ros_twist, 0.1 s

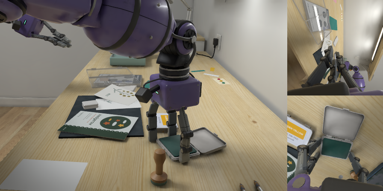R 534 -579 16, 3 -1 -100, -39 -92 0, 97. L 574 -37 185, 55 -70 -45, 42 -23 88, 5. Camera 93 -926 337, 66 67 -34, 71 -70 1

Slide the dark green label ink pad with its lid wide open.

right_twist: {linear: {x: 0.024, y: -0.022, z: 0.005}, angular: {x: 0.00, y: 0.00, z: -0.09}}
right_gripper: {position: 0.092}
left_twist: {linear: {x: 0.000, y: 0.000, z: 0.000}, angular: {x: 0.00, y: 0.00, z: 0.00}}
left_gripper: {position: 0.007}
